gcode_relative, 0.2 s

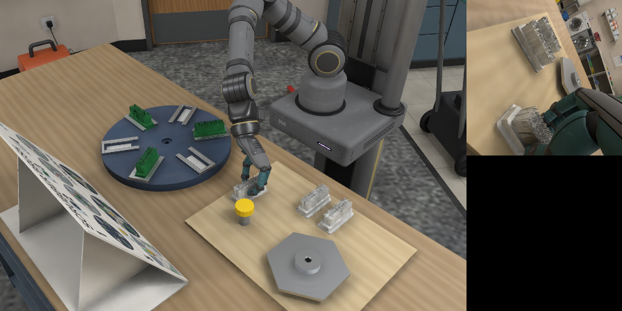R 504 147 35, 31 -4 -95, 13 99 0, 17, tips 12 22 104, 17 51 106, 3 52 105. Base. Camera 1036 654 726, -53 -56 -63, -73 69 0

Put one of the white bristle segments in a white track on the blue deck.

G91 G1 X0.0 Y-0.6 Z14.9 A0.0 B0.0 C-0.5 S1.6
